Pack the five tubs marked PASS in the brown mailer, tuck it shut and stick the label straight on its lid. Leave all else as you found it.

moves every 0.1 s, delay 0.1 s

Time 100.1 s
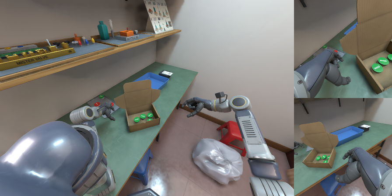C540 R556610350430570490486500599041t515508624i515585626m507543575r490540566l479539560e593605258 L438628360536591522534509406041t514491624i515415626m506457574r490460566l479461559e449637274 E531540

L465506537503482496500e482495514
L470506541503482496500
L473506542504482496500
L475506543504483496500
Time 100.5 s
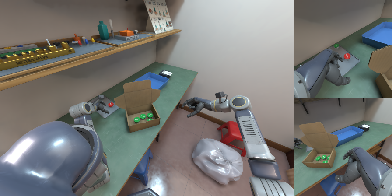C540 R556610350430570490486500599041t515508624i515585626m507543575r490540566l479539560e593605258 L422631378535587535558509419041t514491624i515415626m506457574r490460566l479461559e442635281 E531540

L475506543504483495500
L475506543504482495500
L475506542504482496500
L475506543504482496500
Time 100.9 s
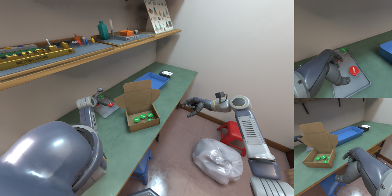C540 R556610350430570490486500599041t515508624i515585626m507543575r490540566l479539560e593605258 L411634395531583546576508435041t514491624i515415626m506457574r490460566l479461559e438631289 E531540

L476506543504482496500e491482531
L476506543503483496500
L475506543503483496500
L477505542504483496500
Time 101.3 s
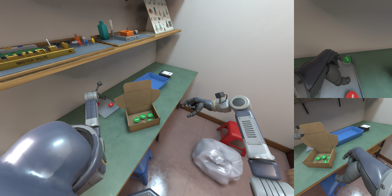C540 R556610350430570490486500599041t515508624i515585626m507543575r490540566l479539560e593605257 L397638417522578558592504461041t514491624i515415626m506457574r490460566l479461559e434621307 E531540

L480504538504484496500
L488502524502489498500
L496499509
L500498501501499500500
